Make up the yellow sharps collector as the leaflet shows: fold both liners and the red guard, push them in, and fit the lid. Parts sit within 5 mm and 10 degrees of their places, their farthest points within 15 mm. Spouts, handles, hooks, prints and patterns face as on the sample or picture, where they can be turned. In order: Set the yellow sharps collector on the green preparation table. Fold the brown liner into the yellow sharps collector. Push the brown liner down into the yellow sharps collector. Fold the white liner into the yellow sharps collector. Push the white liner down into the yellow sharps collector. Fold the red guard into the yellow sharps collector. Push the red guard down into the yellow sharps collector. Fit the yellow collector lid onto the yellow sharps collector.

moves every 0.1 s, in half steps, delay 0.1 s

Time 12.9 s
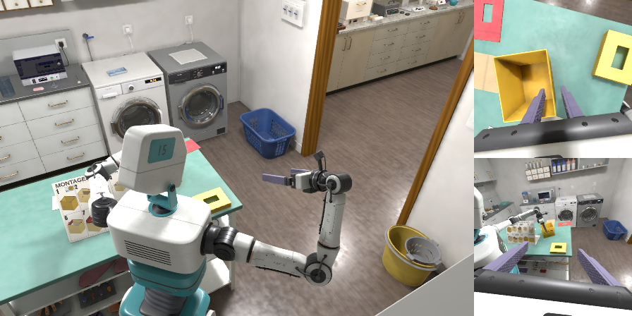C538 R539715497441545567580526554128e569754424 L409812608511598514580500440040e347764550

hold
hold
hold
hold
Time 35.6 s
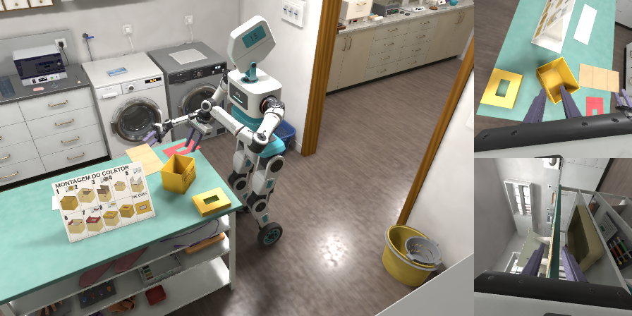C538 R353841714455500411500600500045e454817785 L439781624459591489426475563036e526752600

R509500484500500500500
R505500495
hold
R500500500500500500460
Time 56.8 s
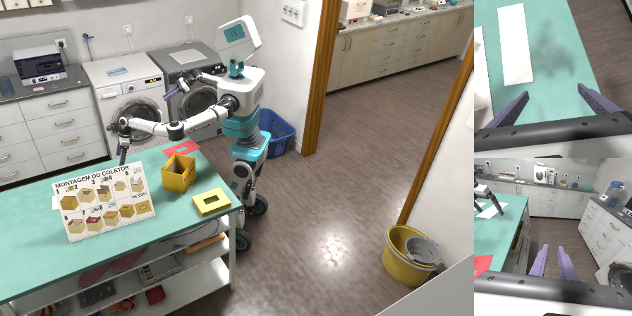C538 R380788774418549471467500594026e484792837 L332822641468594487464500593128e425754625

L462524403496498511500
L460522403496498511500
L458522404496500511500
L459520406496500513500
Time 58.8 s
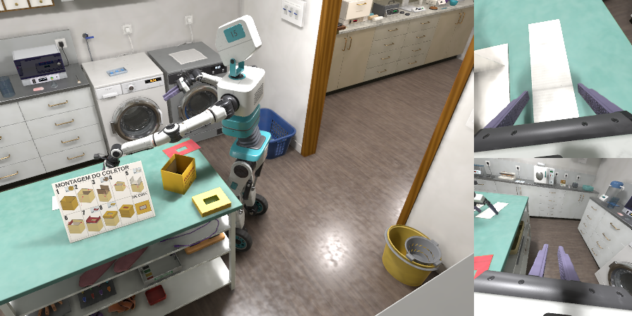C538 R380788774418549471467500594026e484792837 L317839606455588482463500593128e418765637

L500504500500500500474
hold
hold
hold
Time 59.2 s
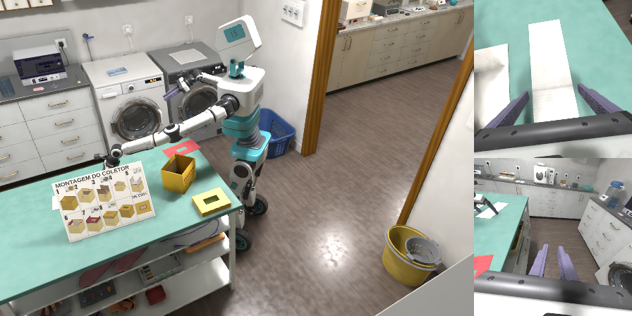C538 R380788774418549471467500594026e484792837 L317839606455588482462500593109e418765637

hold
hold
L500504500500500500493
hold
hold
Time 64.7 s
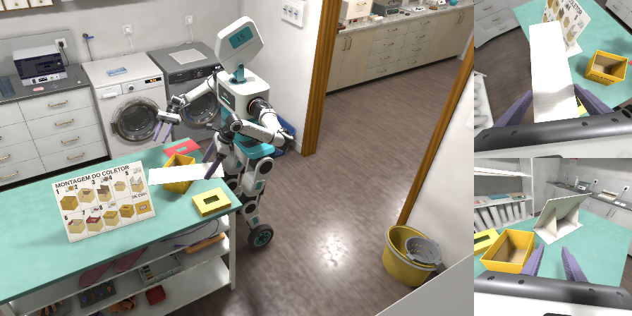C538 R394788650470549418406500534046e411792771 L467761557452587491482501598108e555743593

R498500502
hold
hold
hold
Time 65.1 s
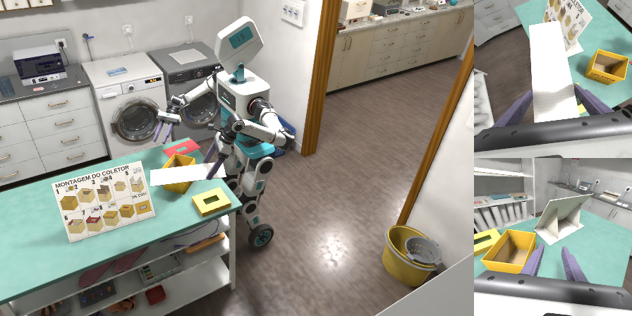C538 R394788650471549418406500533046e410792771 L468761557452587490481501598108e556743593

R498490513503498491500 L484500523501508504500
R497480527507498482500 L468500546502516510500
R495468540510496476500 L455500567501524514500
R494462546511494472500 L447502579501528516500
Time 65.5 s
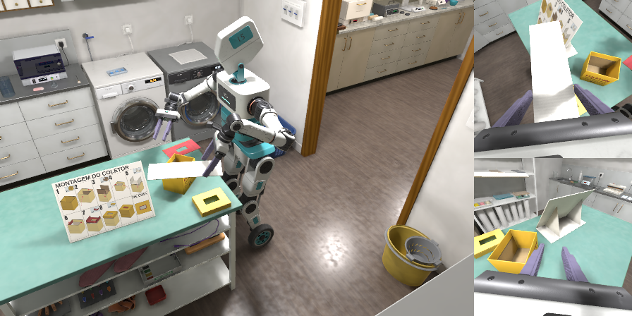C538 R394784655478556420406509532046e408787772 L462761566446584496492500600108e557744593

R496456547513494469500 L444506583501530518500
R496454547513494469500 L445510581503532518500
R500452547513494469500 L449514576503532518500
R500452545512494467500 L452518574501530518500
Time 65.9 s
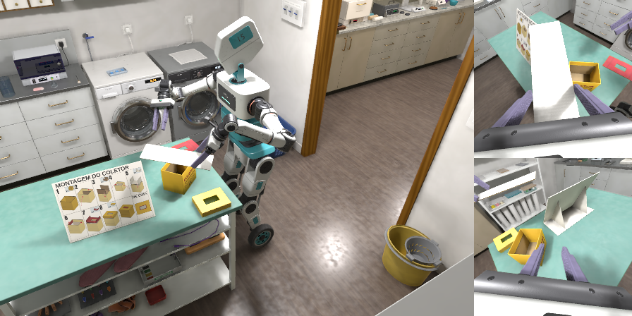C538 R393774665496566425409528529046e403778774 L450763584436576511516499599108e557746593

R502452542512494467500 L456520571501530518500
R503452540511494470500 L459522568501530518500
R504452536511496470500 L463526564501530516500
R506454531512496467500 L466526561501532516500
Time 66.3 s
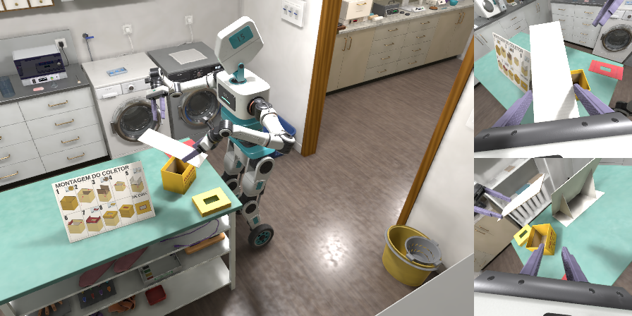C538 R394765673513570430416545529046e401771773 L442768597432569524535501594108e557748593

R507456527512494467500 L470528558503532518500e491508496
R508460523513494469500 L473528554503530518500
R511462516513494469500e493452483 L476528549501530518500
R514466510513494469500e494450491 L480530546501530516500
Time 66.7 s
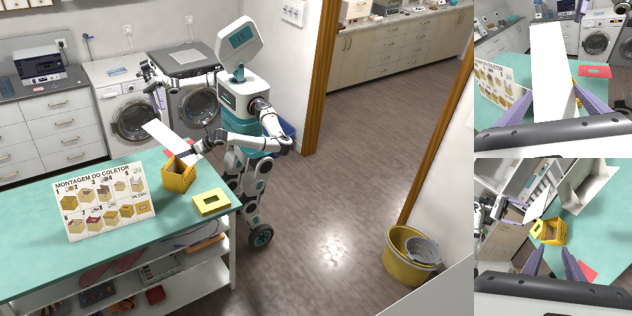C538 R396754679536570438429564531046e399760768 L435775612431558544558507581108e554752593

R515470503511494470500e496454489 L481528544501530516500
R516474497511494470500e500464480 L485528541501530518500
R518480489511494470500e501468473 L491526538501530518500
R519486480511496470500e503470469 L494524534501528516500
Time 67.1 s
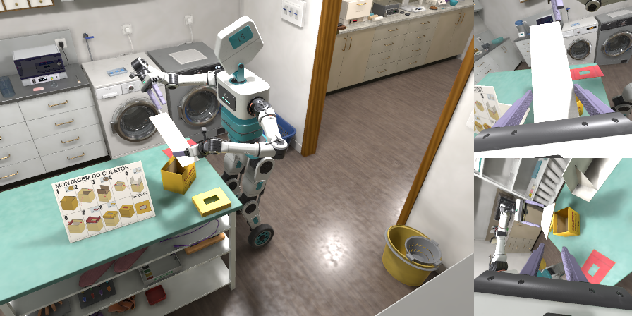C538 R399749679555564446445576534046e398751763 L432781621437549560574515566108e548757592

R517492479510496474500e505476471 L497520527501524514500e486504499
R513494481507496481500 L497516519500520510500e475514498
R508498490504498489500 L497508509499512506500
hold
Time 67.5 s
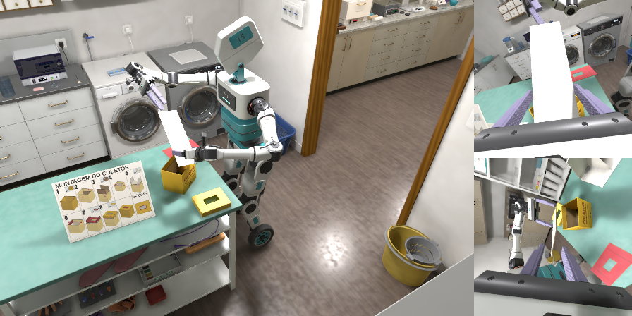C538 R402747675566557451456582537046e399747758 L431784625442543569581521554108e544760592

hold
hold
L500500500
hold
hold
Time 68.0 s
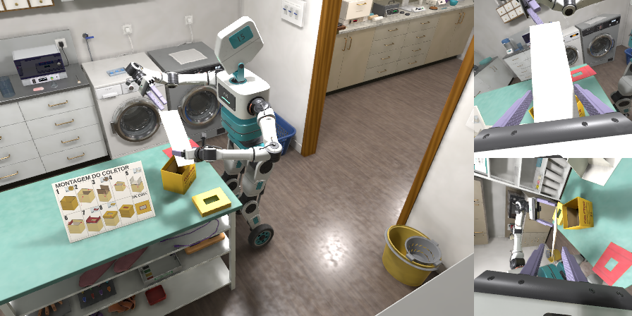C538 R402747675566557451456582537046e399747758 L431784625442543569581521554108e544760592

R504510489498500500500
R512522476496500501500
R518528464496500501500
R519530460
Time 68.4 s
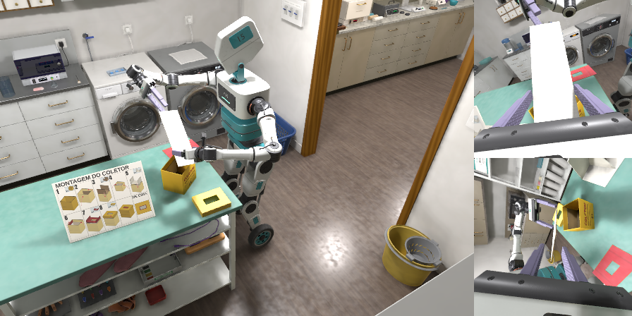C538 R404751671565557450456582535046e399750757 L431784625442544569581521554108e544760592

R518526464
R515520471
R507510484
hold
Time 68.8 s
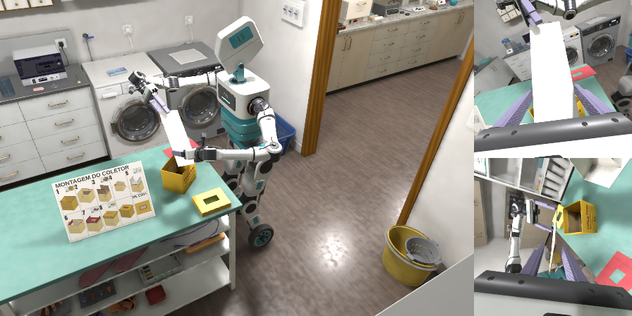C538 R407755665565557450456582535046e400753754 L431784625442543569581521555108e544760592

hold
R500500500500500500460
R500500500500500500460
R500500500500500500460
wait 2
R500500500500500500471
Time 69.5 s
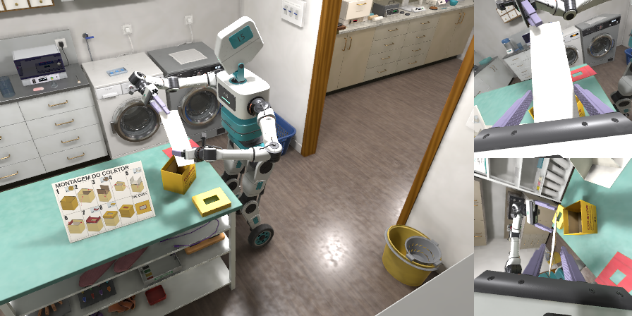C538 R407755664565557450456582535018e400753753 L431784625442543569581521555108e544760592

hold
hold
hold
R500498500
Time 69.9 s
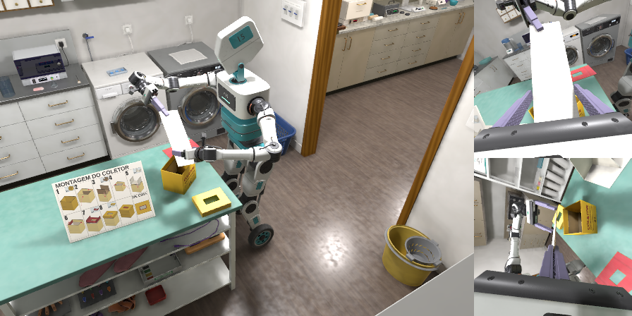C538 R407756664565557450455582535002e400753753 L431784625442543569581521554108e544760592

hold
hold
hold
L500500500500500500520
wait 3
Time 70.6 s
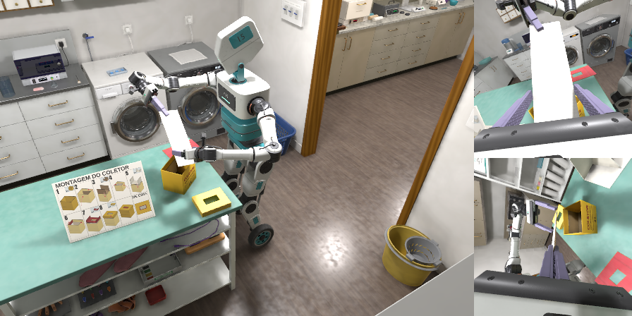C538 R407755664565557450455582535002e400753753 L431784625442543569581521554108e544760592

hold
hold
R500500502 L506490497
R499502504498500500500 L514474489502500498500
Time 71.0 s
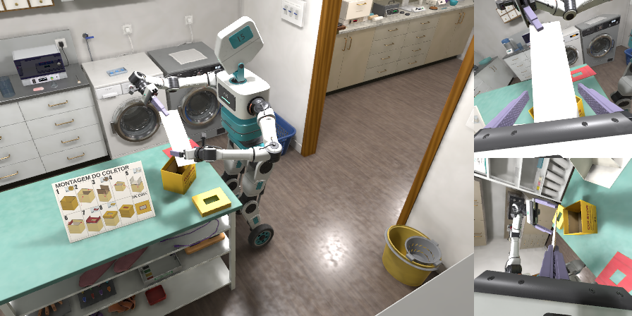C538 R407755664565557450455582535002e400753754 L431784625442543569581521554128e544759592

R498502521492500501500 L519458482509500492500
R496504547485502505500 L515452481518502487500
R493506564481502506500 L510454486525504481500
R494506566479502506500 L506462491526504477500
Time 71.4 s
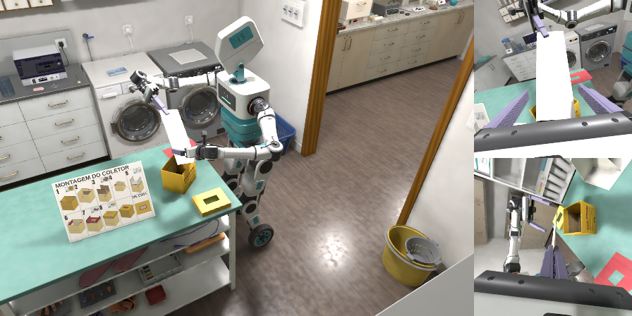C538 R407756671563554445453584529002e399759766 L435775621446541574583510555128e542758591

R496506560479502506500 L506472491526504477460
R500506555479502506500 L504478491527504479460
R501508551480502504500 L503482491527502479460
R500508547480502504500 L503486493528502477500
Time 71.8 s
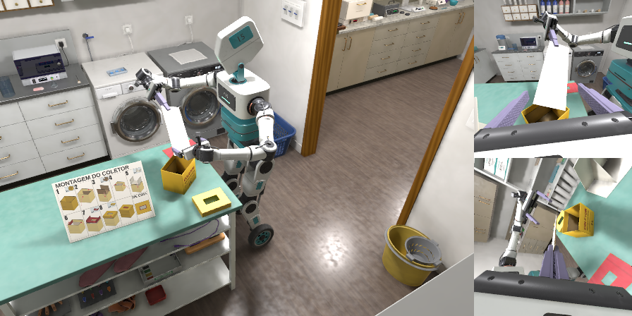C538 R406757684559547435450585516002e401768783 L436769619455534583584484552118e534758591

R501506540479502506500 L503490493529502479460
R504506534479502506500 L501492494527504479460
R505508528479502506500 L501494496526504477460
R506506523479502506500 L500494498526502477477
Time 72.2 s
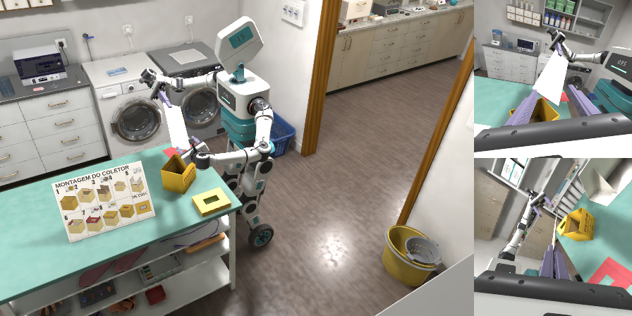C538 R407759693556539426446584504002e406774796 L436766618462523590580459544058e528759592

R507506517479502506500 L500496498527502479500
R510506510479502506500 L500494498527502479500e480506504
R511506502479502506500 L498494498527504479500
R511506496479502506500 L498490500527504479500
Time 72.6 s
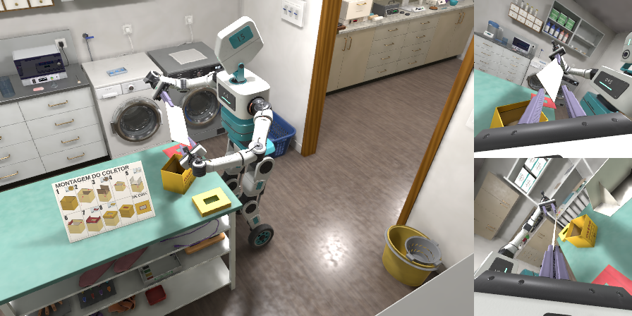C538 R409760696552529420442581491002e411780804 L436765617466510594572438532046e523761593

R511504492481502506500 L496492503525502479500
R508504490485502505500 L498492500520502484500
R507502493491502504500 L498492500514502489500
R503500495494502501500
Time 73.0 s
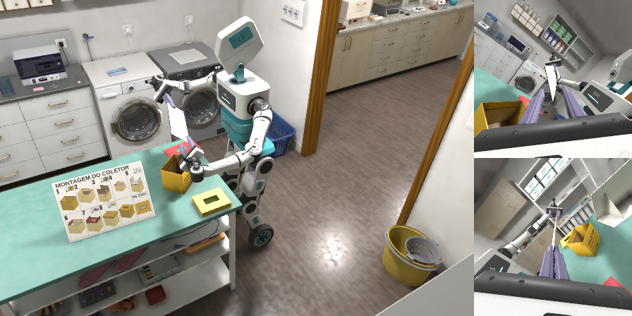C538 R411761694550520416438577482002e414785805 L436763617469499595563425519046e520763594

R500500500
hold
hold
hold
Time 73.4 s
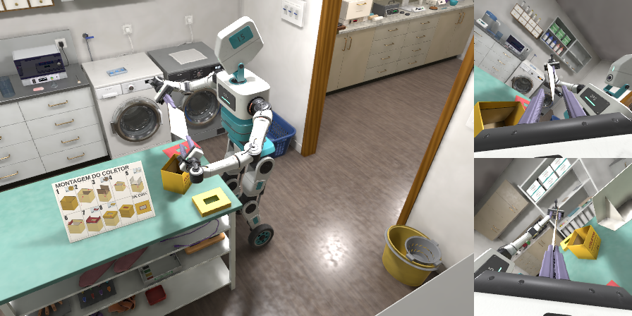C538 R411761694549519415438576481002e415785806 L436763618469497595562423518046e520763594

L494506509502502500500
L489508518504504501500
L485508529506506501500
L486506535504504501500
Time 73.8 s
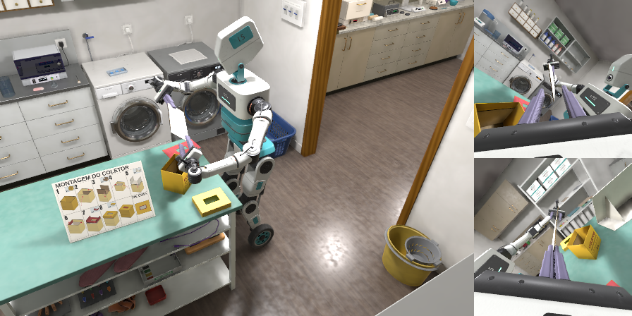C538 R411761694549519415438576481002e415785806 L434764620471495596562423515046e518764594

L489504541
L493500538
L493500532
L494500523e506494497
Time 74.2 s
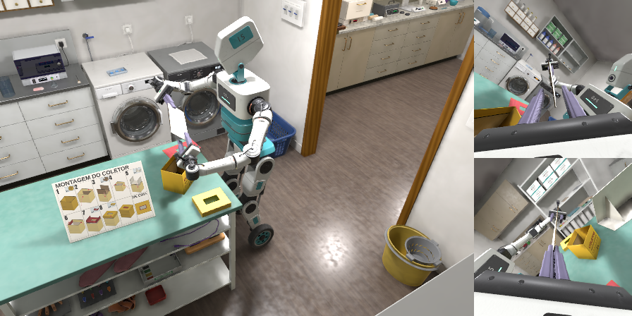C538 R411761694549519415438576481002e415785806 L432764629473494596563423513046e519766595

L498500513
L501500504
hold
L500500500500500500460
L500500500500500500460
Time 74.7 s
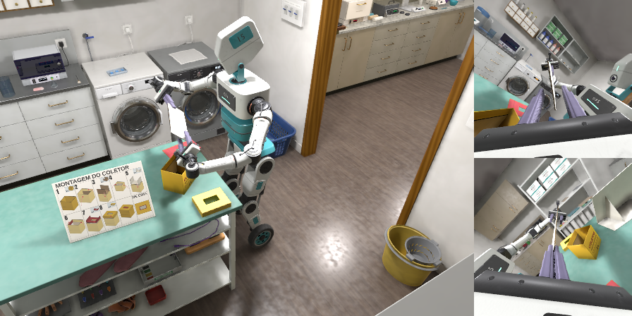C538 R411761694549519415438576481002e415785806 L432765631472494596563423513046e520765594

L500500500500500500460
hold
L500500500500500500469
hold
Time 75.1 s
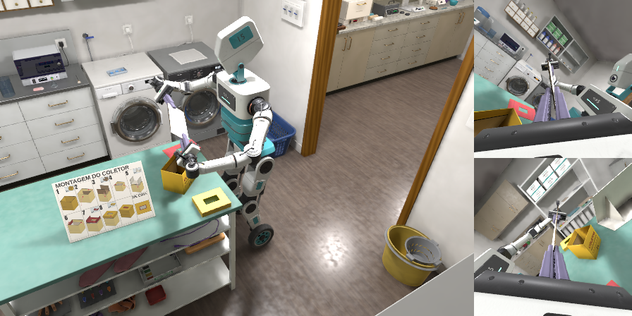C538 R411761694549519415438576481002e415785806 L432765631472494596563423513003e520765594

hold
hold
hold
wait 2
R503502495506506499500 L499500496495498497500
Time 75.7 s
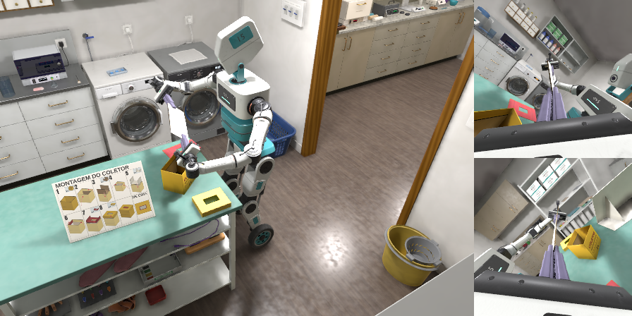C538 R411761694549519415438576481002e415785806 L431765631472494596563423513002e520765594

R506504491514514498500 L498498490489494494500
R512504490520520496500 L498498488482492491500
R514506487524524496500 L496498487477490488500
R511508484526526495500 L496498487476490488500
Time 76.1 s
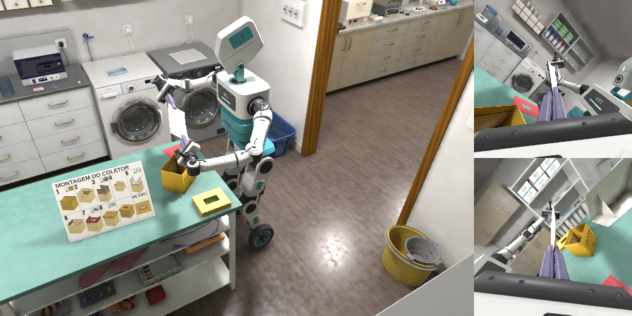C538 R413762692539527412439579497002e415779811 L431764629468505595558422524002e523761593

R511508482525526493500 L496498487476490488500
R513506479525524493500 L494500487476490488500
R512506477527524493500 L494498487476492488500
R512506476527524491500 L494498487476492488500
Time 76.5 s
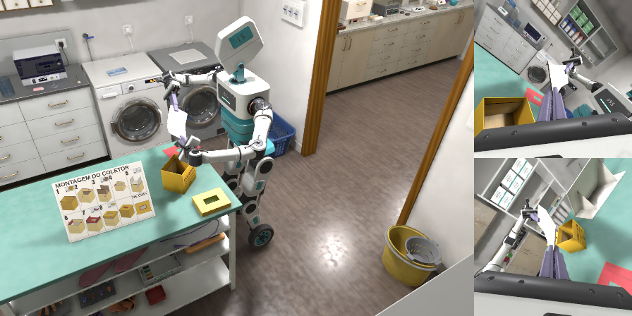C538 R415764688523543412444580524002e412771811 L430764625462526589548423542002e525754592

R512506476527524491500 L492500487474492488500
R512508474526522489500 L492502487474494488500
R511508472526522489500 L492502487476494488500
R511508470528522489500 L492502487476494488500
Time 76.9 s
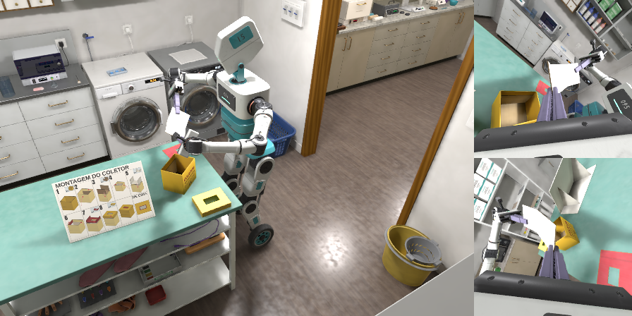C538 R418765683510558419457576549002e404765799 L429764622461546580539430559002e525747592

R510508468528520487500 L492502487474496490500
R512510467526520487500 L492502487474496490500
R510512466526520485500 L492504489474496490500
R510512464526518485500 L492504487474498490500
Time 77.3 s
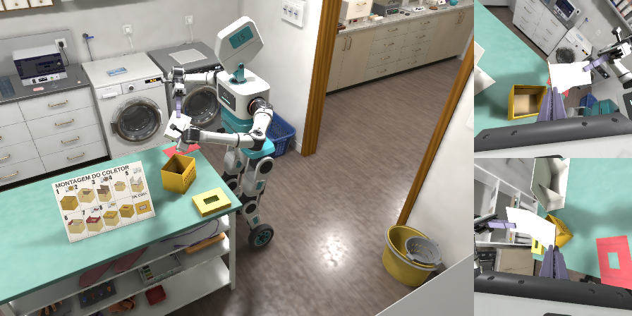C538 R420767676503573432474566571002e398756780 L427764619463564567532441574002e522741593

R510512464525518483500 L490506488474498490500
R509514462525518483500 L490508488474500490500
R507516462525516481500 L490508488474500490500
R507516460523516482500 L491510485474502490500
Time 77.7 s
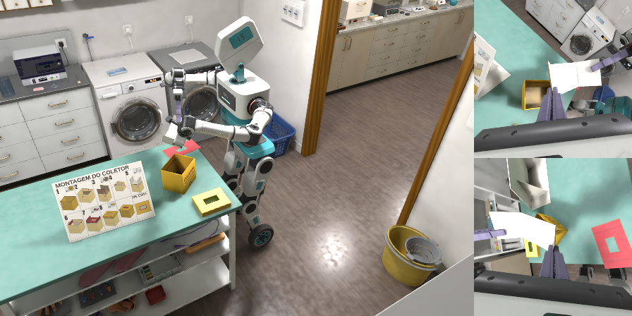C538 R421770668503586448494552585002e398749762 L425766616468580551527455585002e516735595

R507518458523516482500 L489512486474502490500e474470515
R506520456525516479500 L491514485474504490500
R508522456522516478500 L491516483474504490500
R508526454522514478500 L491520483474506490500
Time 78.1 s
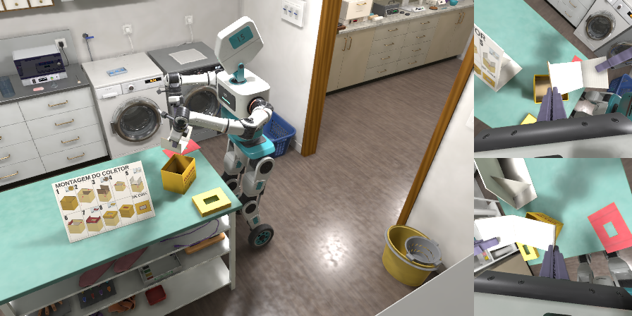C538 R422774659511593465512533594002e403746746 L423769613476591534526472592002e510729599

R506528454522514476500 L491520481474506490500
R508530452520514474500 L493524481474508488500
R508532452518514474500 L492526479476508490500
R509530458514512477500 L494526481478508492500
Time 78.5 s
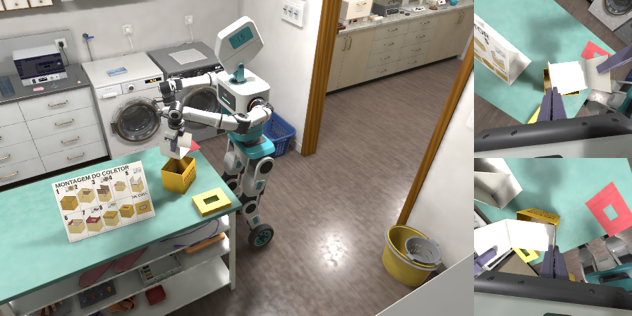C538 R424780650523595478526516595002e408745734 L422773609485597518529487595002e504727602

R506524466511508482500 L495520485484506493500
R505514483 L497512492491504497500
R501506494
hold
